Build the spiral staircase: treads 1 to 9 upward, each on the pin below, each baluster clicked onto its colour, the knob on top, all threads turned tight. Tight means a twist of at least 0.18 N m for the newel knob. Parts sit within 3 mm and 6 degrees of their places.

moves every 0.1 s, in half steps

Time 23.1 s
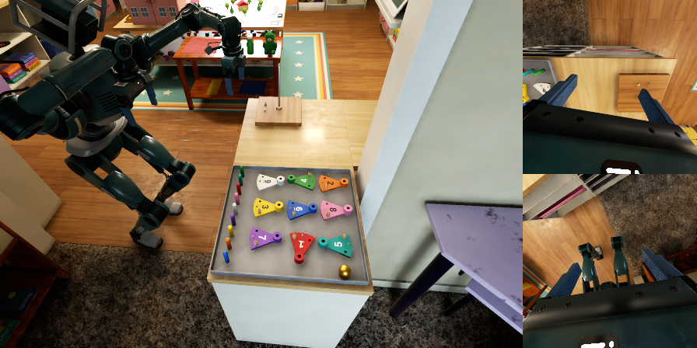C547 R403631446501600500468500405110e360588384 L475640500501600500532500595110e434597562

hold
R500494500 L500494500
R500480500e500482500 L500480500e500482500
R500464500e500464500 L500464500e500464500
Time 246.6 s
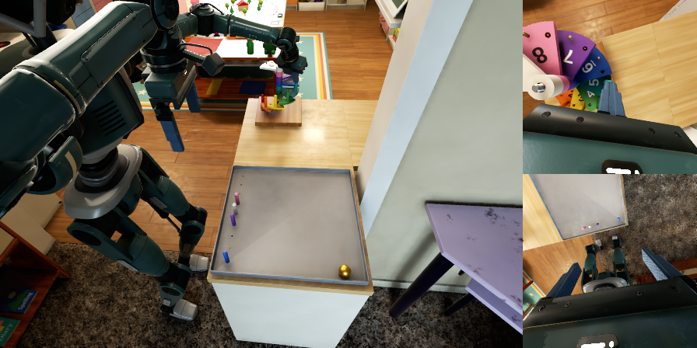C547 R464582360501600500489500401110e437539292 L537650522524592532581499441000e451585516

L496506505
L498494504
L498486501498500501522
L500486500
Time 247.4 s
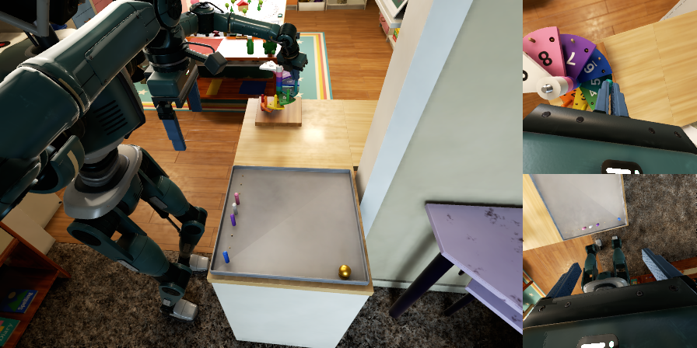C547 R465582361501600500489500401110e436539292 L536648523523592531581500441010e451584517

hold
hold
hold
hold
L500508500
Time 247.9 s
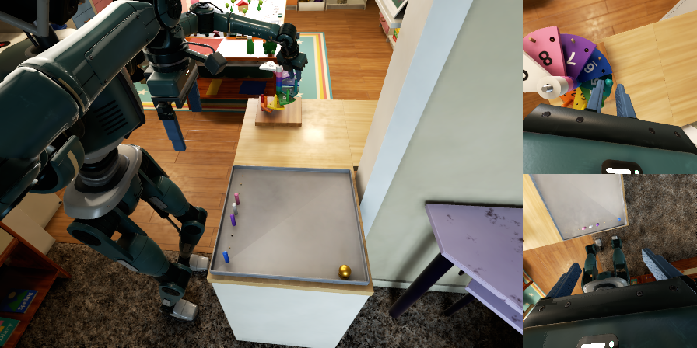C547 R465582361501600500489500401110e436539292 L536648523523592531581500441022e451584517

L501516502
L501526502
L501530502
L501526502
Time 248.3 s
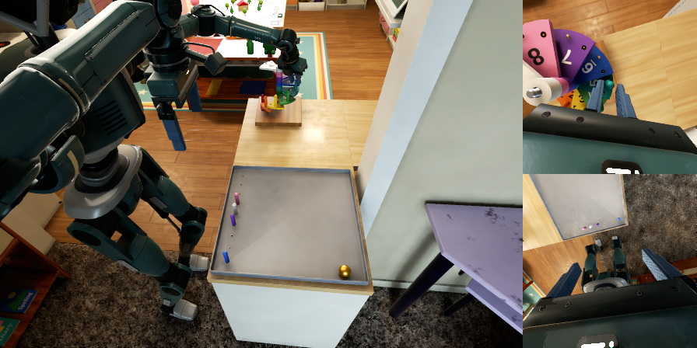C547 R465582361501600500489500401110e436539292 L537653523522592531581500441022e451586516

L501518502
hold
hold
L500500500500500500478
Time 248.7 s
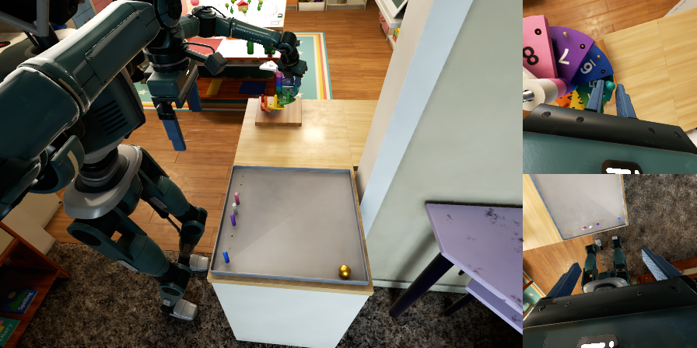C547 R465582361501600500489500401110e436539292 L537655523523592531581500441022e452587516

hold
hold
hold
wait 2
L500496500
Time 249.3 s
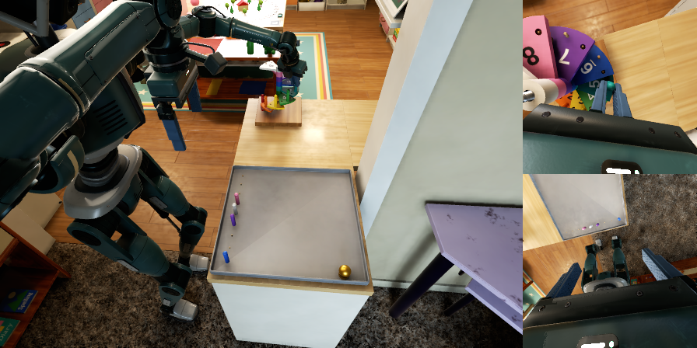C547 R465582361501600500489500401110e436539292 L537655523522592531581500441013e452587516

L500492500
hold
L502494499
hold
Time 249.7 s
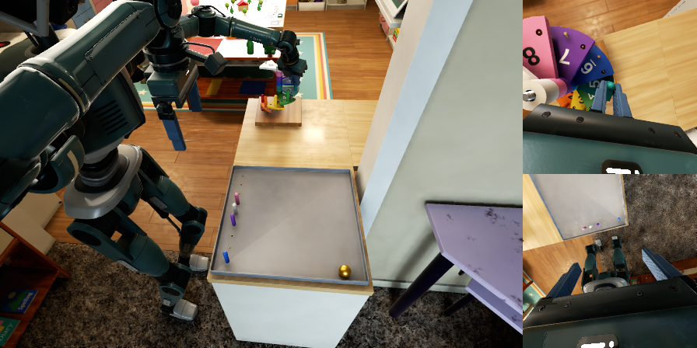C547 R465582361501600500489500401110e436539292 L537654523522592531581500441013e452586516

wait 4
L500500497
L499502496
L500506497
hold
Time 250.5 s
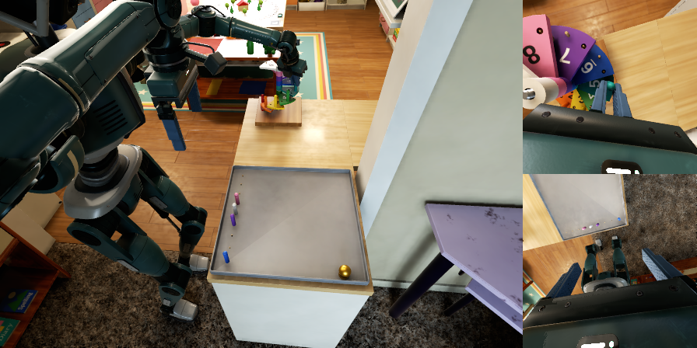C547 R465582361501600500489500401110e436539292 L537654523522592531581500441013e452586516

L500504500
L500502497500500500510
L502500499500500500508
L502500499
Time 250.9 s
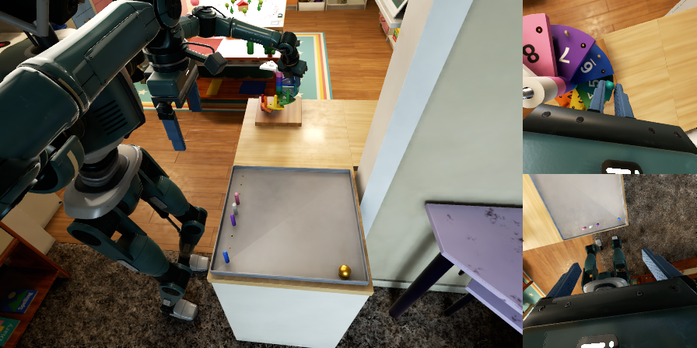C547 R465582361501600500489500401110e436539292 L537654523522592531581500441021e452587516

hold
hold
hold
L496486498e494486505
L494468492500502500503
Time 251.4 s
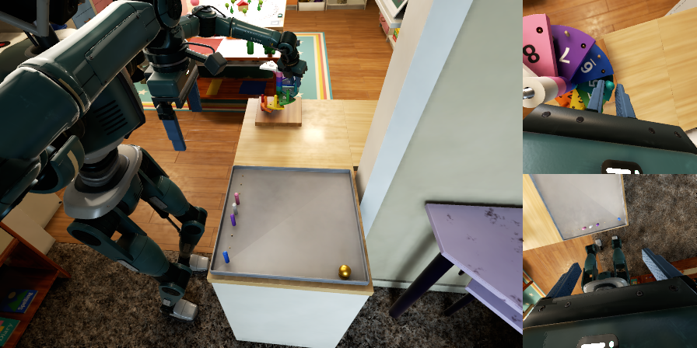C547 R465582361501600500489500401110e436539292 L537653523522592531581500441021e452586516

L487454480
L480454463500506500500
L471472437500518500500
L464496415498528501500
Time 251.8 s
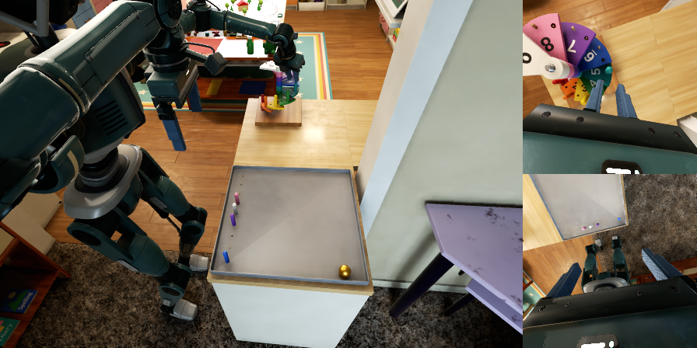C547 R465582361501600500489500401110e437539292 L532645514525592530577500436024e448582519

L463514400498534501500
L463520396500536500503
L460522393500538500500
L459522391498538501500
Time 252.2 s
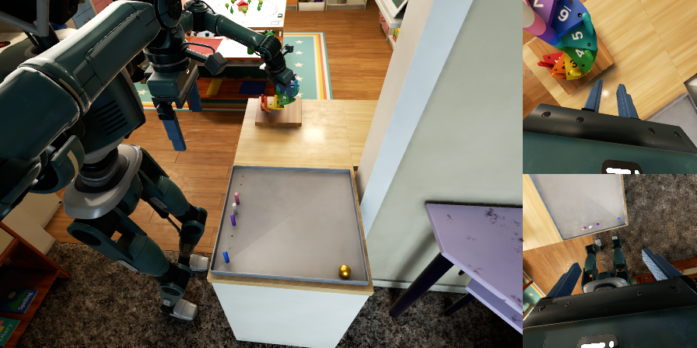C547 R465582361501600500489500401110e437539292 L524648492532592522558500418027e445583521

L461520390498538501500e512500493
L462520391498538501500
L460520393498538501500
L459522391498538501503
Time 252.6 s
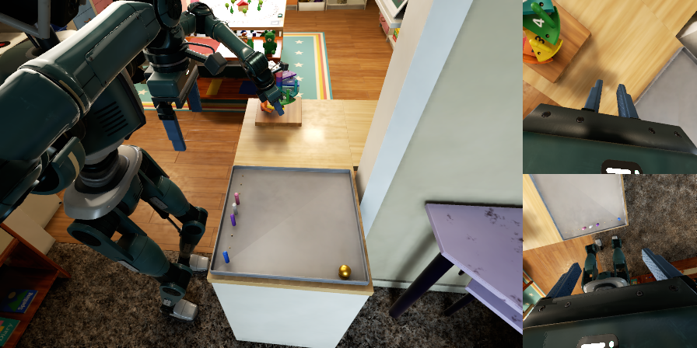C547 R465582361501600500489500401110e436540292 L516653469536593512532500405027e449585518

L460520393500538500500
L460520393500538500504
L460520393500538500500e543510461
L460520393498538501500
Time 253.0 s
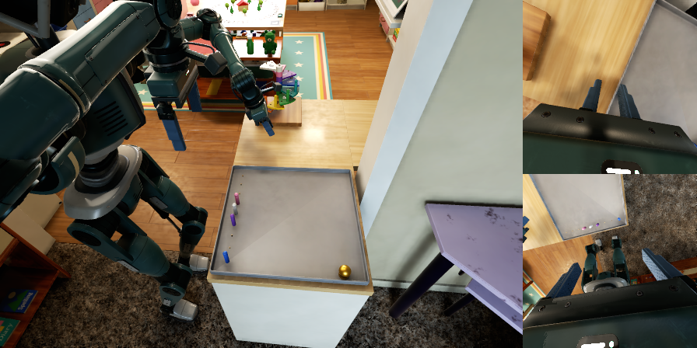C547 R465582361501600500489500401110e436539292 L507657446538592502505500400031e457588511

L459520391498538501500
L457522392498538501500
L459520391500538500500
L459520391500538500503e546518428
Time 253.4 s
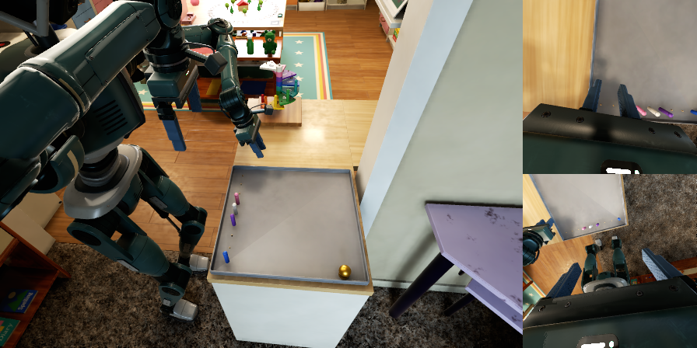C547 R465582361501600500489500401110e437539292 L498662422537593491476500403031e467593499

L459520394500538500500e543516423
L459520394500538500500e537518423
L457520392498538501500e531522417
L459520391498538501500e527520415
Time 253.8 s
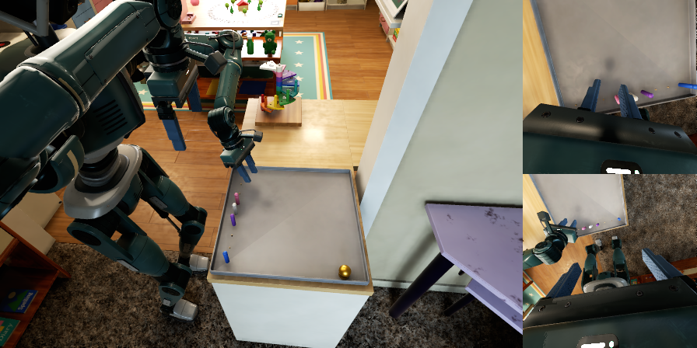C547 R465582361501600500489500401110e437539292 L489666399533593482450500413034e475597482

L457520392498538501500e522520412
L456520393500538500503e516518411
L459520394500538500500e509518408
L459518394497538500500e504516408
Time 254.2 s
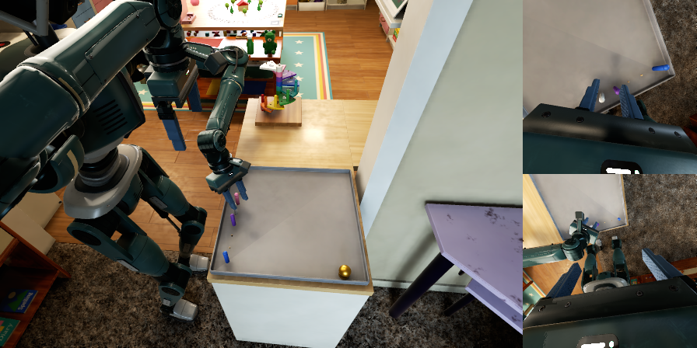C547 R465582361501600500489500401110e437539292 L480671376526593473428500431037e479601462

L458518397498536501500e498514410
L459518401500536500500e492512412
L465516416500530500500e490510426
L473512433498524501500e489508441
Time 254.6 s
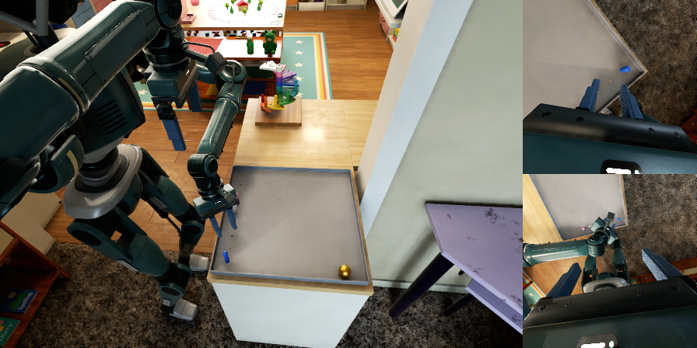C547 R465582361501600500489500401110e437539292 L472675355518593468413500451037e477603443

L483508453497516500500
L490504473499510498500
L494502489
hold
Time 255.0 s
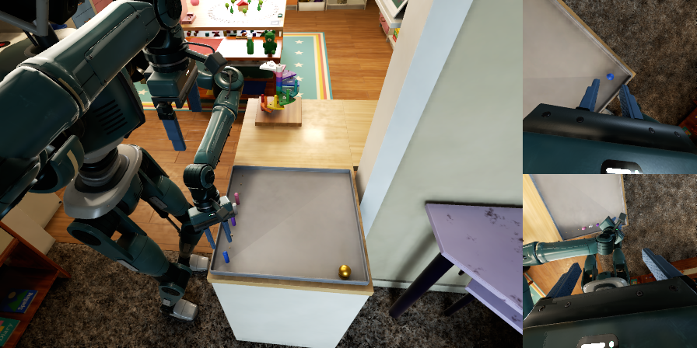C547 R465582361501600500489500401110e437539292 L469676348516593466409500459037e476604437

L500500500
hold
hold
L504514495500500500497
L507530490500500500492
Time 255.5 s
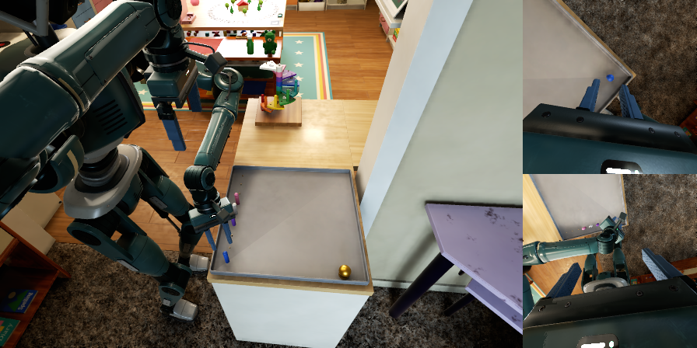C547 R465582361501600500489500401110e437539292 L469677347516593466409500459036e476605437

L506540485
L506544485
L506536488
L504522492
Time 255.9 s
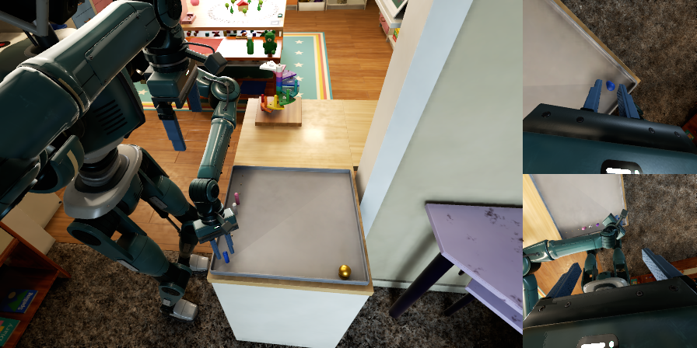C547 R465582361501600500489500401110e437539292 L471686344516593466409500459029e473609433

L502510496
L499504498498500501497
hold
L500500500500500500475
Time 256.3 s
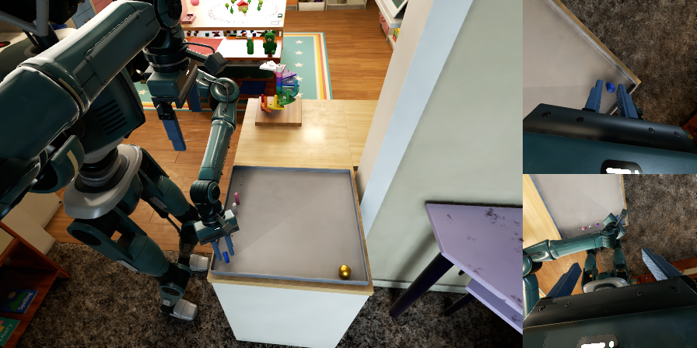C547 R465582361501600500489500401110e437539292 L471687344515593465409500459022e472610433

hold
hold
hold
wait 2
L500482500
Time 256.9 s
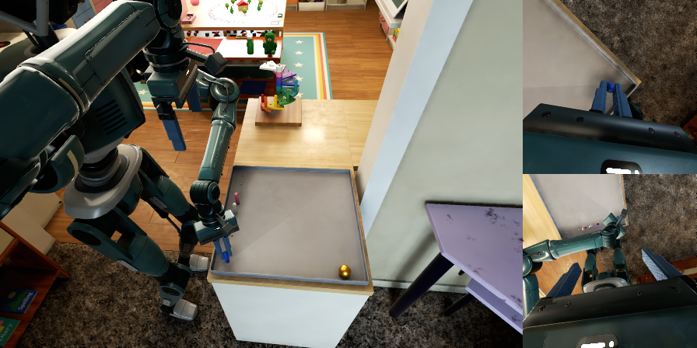C547 R465582361501600500489500401110e437539292 L471687344515593466409500459013e472610433

L500460500
L501436502
L502422503
L506420511500498500500
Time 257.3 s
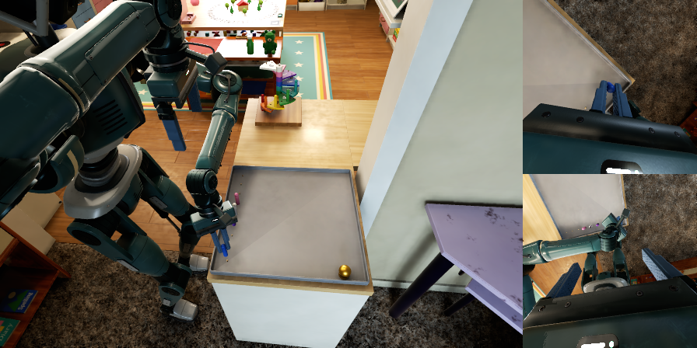C547 R465582361501600500489500401110e437539292 L471674344516593465409500459013e475604435

L509430526500492500500e521454525
L519448553501482502500e520464547
L528466579501476502500e518474569
L533478598500470500500e514484586
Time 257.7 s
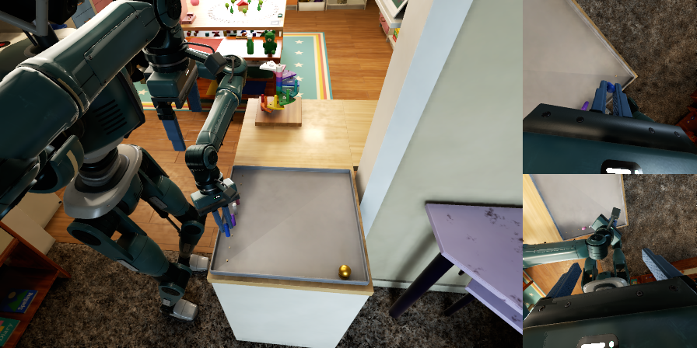C547 R465582361501600500489500401110e437539292 L474663352518593467413500451013e480596445

L536484605502466499500
L537486607502466499500
L537486607500466500500
L537486610501466502500
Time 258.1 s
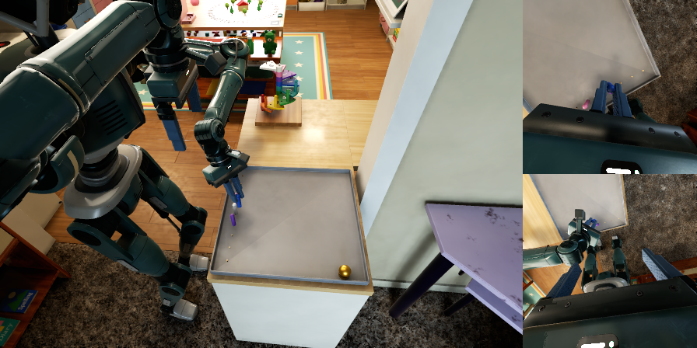C547 R465582361501600500489500401110e436539292 L482659378527593473429500429013e480594465

L537486610501466502500e482482593
L535486608502466499500e477480589
L537486607502466499500e471480589
L538486609501466502500e464480586
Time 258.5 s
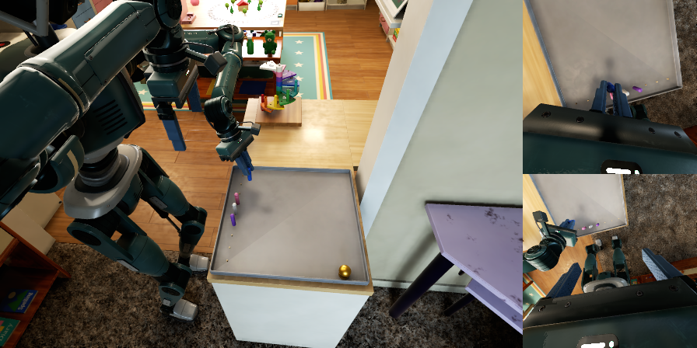C547 R465582361501600500489500401110e436539292 L490656401533593481449500414013e475590485

L537486610501466502500
L535484608502466499500
L535486608502466499500
L535486608500466500500
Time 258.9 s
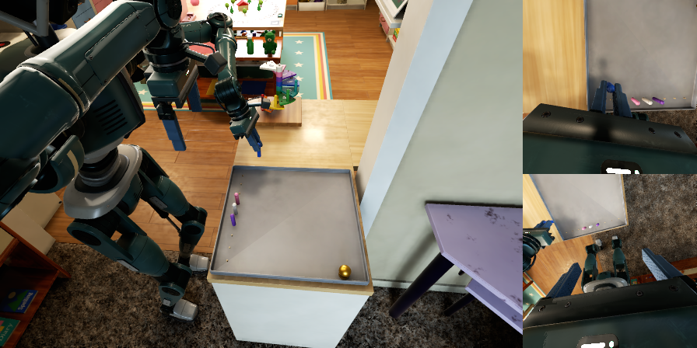C547 R465582361501600500489500401110e436539292 L498652425536593490473500404013e465587503

L535486608500466500500e447480559
L535486608502466499500
L535486608503466500500
L535486608501466502500
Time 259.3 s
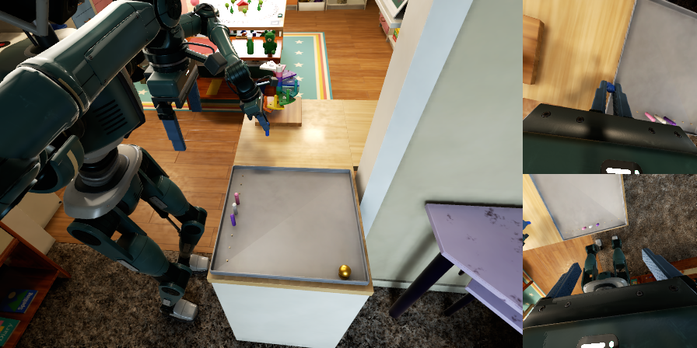C547 R465582361501600500489500401110e437539292 L506649448537593499498500400013e453584515

L535484608500466500500
L534486609500466500500
L534486609500466500500
L535486608502466499500
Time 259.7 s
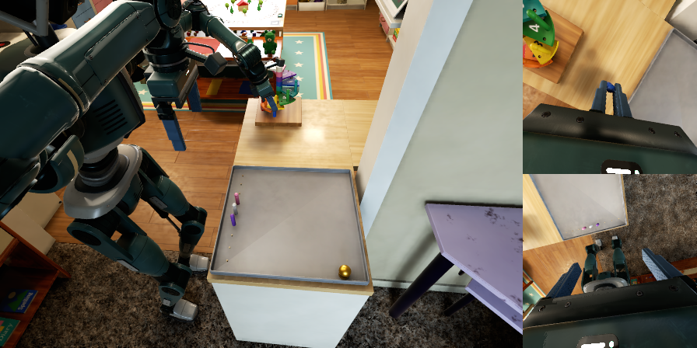C547 R465582361501600500489500401110e437539292 L513646472536593508523499403013e443582522

L535484608502464499500e476486515
L534484609503466500500
L535484608500466500500
L534486609500466500500
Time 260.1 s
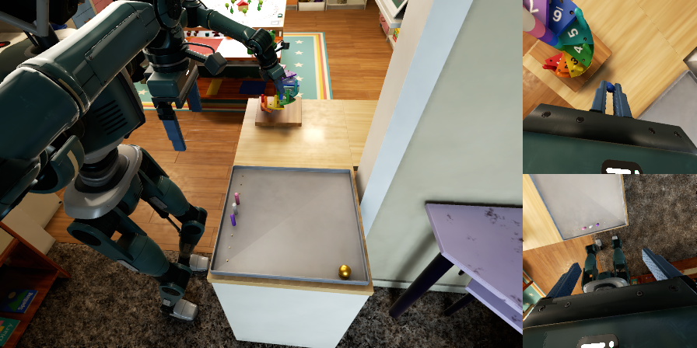C547 R465582361501600500489500401110e436539292 L520643495533593517547500412013e439581524

L534486609502466499500
L534486607502466499500
L539488606502466499500
L542496601501466502500
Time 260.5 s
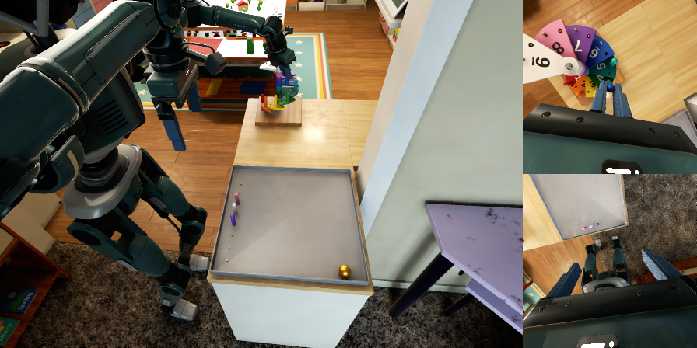C547 R465582361501600500489500401110e436539292 L528640519528593525568500426013e440581524

L548506591501468502500
L543508568502476499500
L531508545502484499500
L517504522502492499500
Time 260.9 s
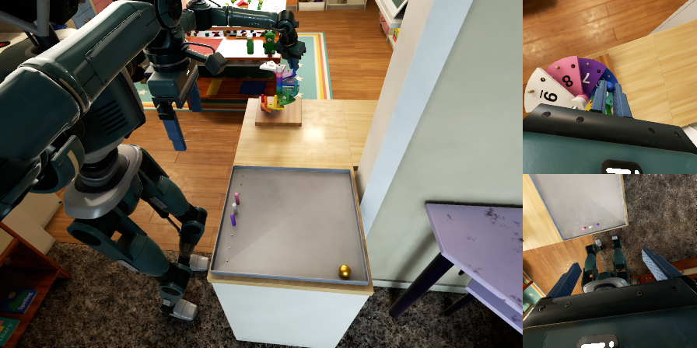C547 R465582361501600500489500401110e436539292 L536641534522593530580500440013e449582518

hold
hold
hold
hold
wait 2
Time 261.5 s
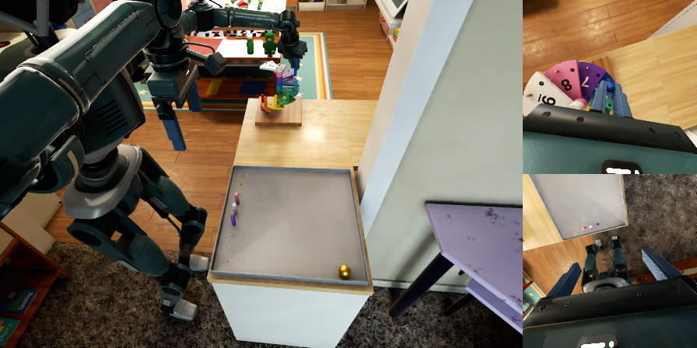C547 R465582361501600500489500401110e436539292 L537641535522593530581500441013e450582518

L502508503
L503518508
L504524509e508502494
L506526508
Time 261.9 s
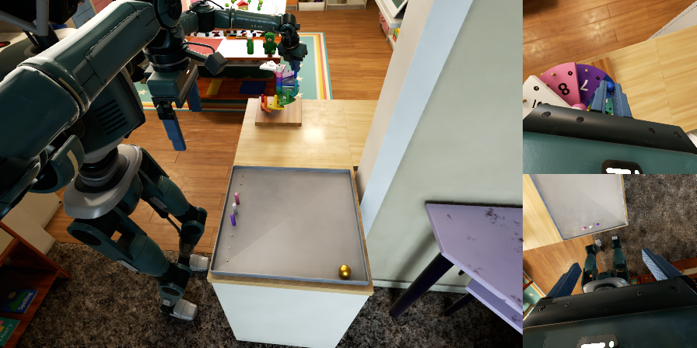C547 R465582361501600500489500401110e437539292 L538645536522593530581500441013e451583517

L504522505
L501518502
L500512500
L500508500
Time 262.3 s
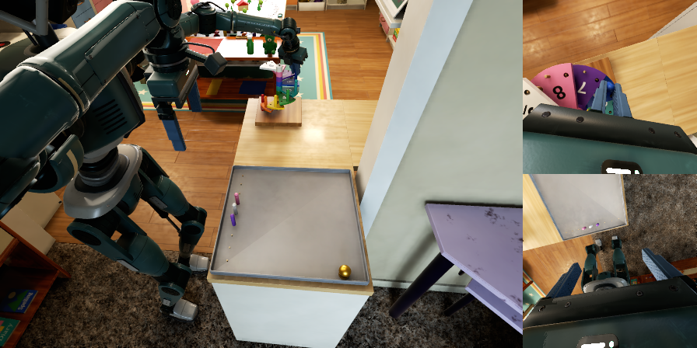C547 R465582361501600500489500401110e437539292 L538648537522593530581500441013e452584516

L500506500
hold
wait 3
L500506500500500500510
hold
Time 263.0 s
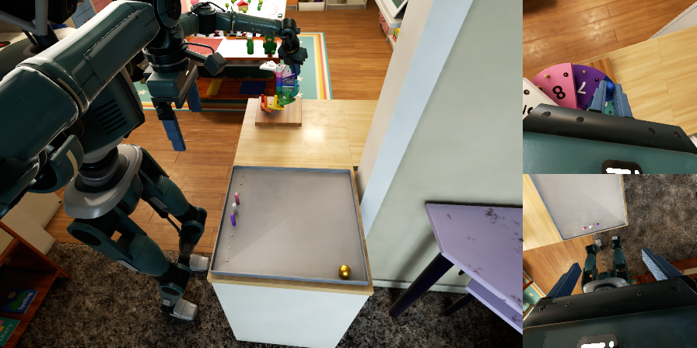C547 R465582361501600500489500401110e437539292 L538649537522593530581500441018e452584516

hold
hold
hold
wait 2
L500492500
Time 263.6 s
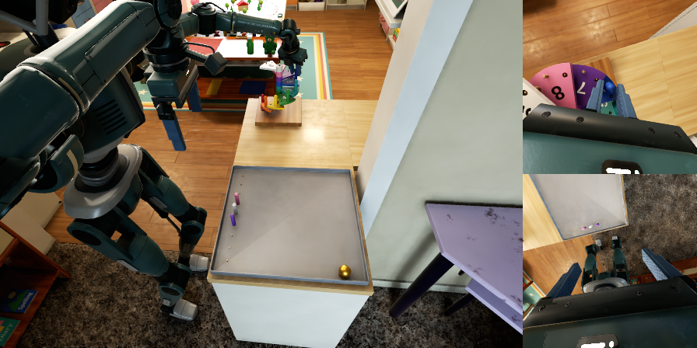C547 R465582361501600500489500401110e437539292 L538649537522593530581500441023e452584516

L499482498
L498472497
L498468497
L499472498
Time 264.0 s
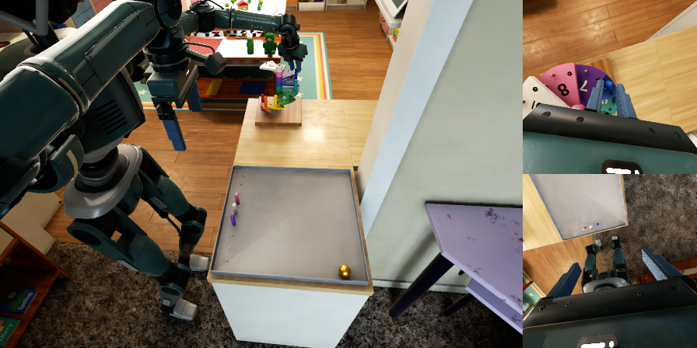C547 R465582361501600500489500401110e437539292 L538644536522593530581500441023e451582517

L499482498
L500492500
hold
L500500500500500500478
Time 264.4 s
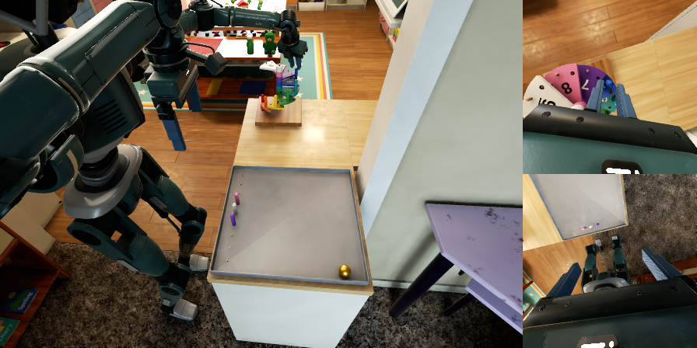C547 R465582361501600500489500401110e437539292 L537642536522593530581500441023e451582517

hold
hold
hold
hold
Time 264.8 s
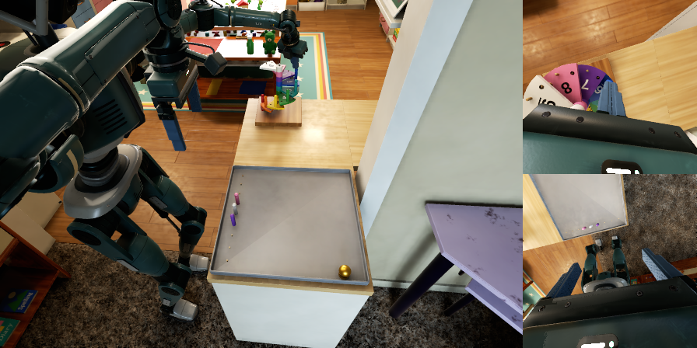C547 R465582361501600500489500401110e437539292 L537642536522593530581500441000e451582517

hold
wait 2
L500504500
L502510499
L502516499
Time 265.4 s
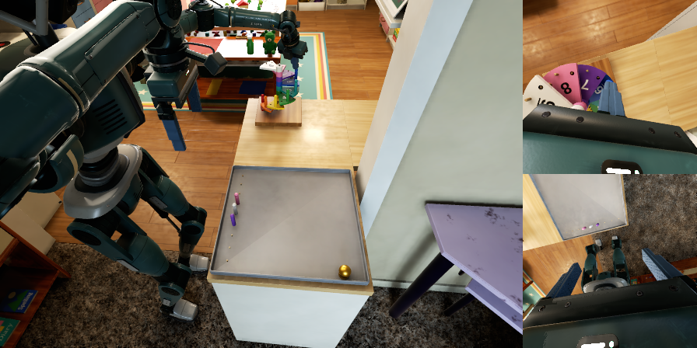C547 R465582361501600500489500401110e437539292 L537643536522593530581500441000e451582517

L500518500
L500518500
L498526501
L498530501
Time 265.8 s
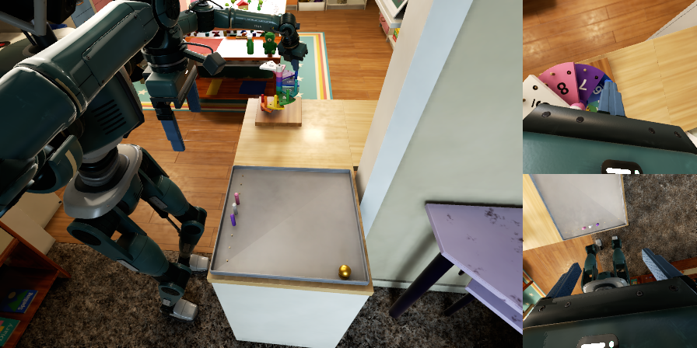C547 R465582360501600500489500401110e437539292 L538644536523592531581499441000e451583517

L498534504
hold
hold
hold
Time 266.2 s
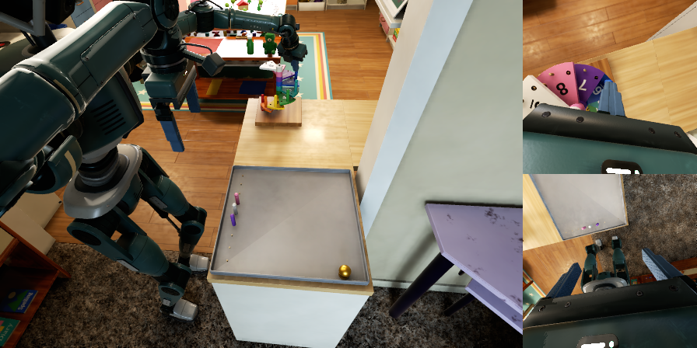C547 R465582360501600500489500401110e437539292 L538644536524592531581499442000e451583517

L498516501
L498504501
L500492503
L500482503498502501522
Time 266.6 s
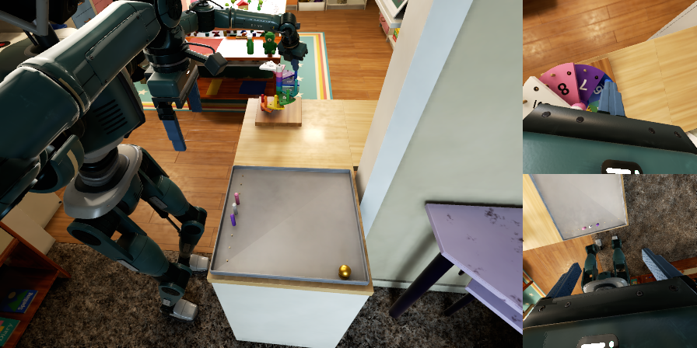C547 R465582361501600500489500401110e437539292 L538643536522593531581500441000e451583517

L500484500
hold
L500498500
hold
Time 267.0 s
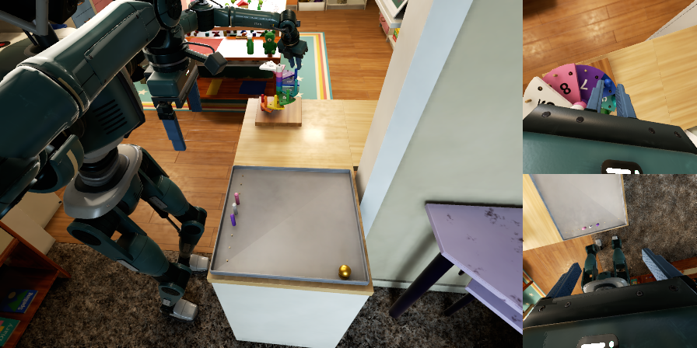C547 R465582361501600500489500401110e437539292 L538642536522593530581500441022e451582517

hold
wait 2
L500508500
L501516502
L501528502
